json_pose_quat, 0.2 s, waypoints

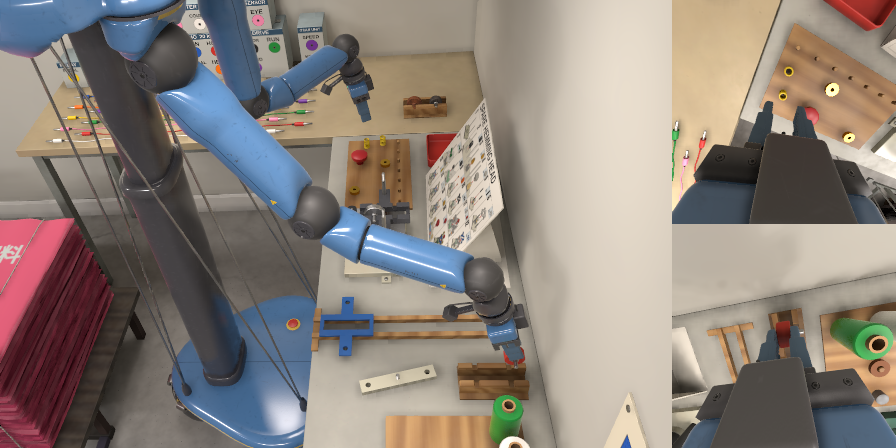R 667 -375 129, 34 0 -94, 0 -100 0, 19. L 353 449 135, 16 5 -99, 26 -96 0, 32. Base. Camera 453 -1087 1175, -10 71 -69, 99 6 -9
{"right": {"position": [0.667, -0.375, 0.129], "rotation": [0.001, -0.985, 0.000, -0.173], "gripper": 0.019}, "left": {"position": [0.353, 0.449, 0.135], "rotation": [0.013, -0.988, -0.132, -0.085], "gripper": 0.032}, "base": [0.000, 0.000, 0.000]}

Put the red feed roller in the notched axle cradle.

{"right": {"position": [0.667, -0.375, 0.147], "rotation": [0.001, -0.984, 0.004, -0.176], "gripper": 0.009}, "left": {"position": [0.354, 0.449, 0.152], "rotation": [0.011, -0.988, -0.130, -0.085]}}
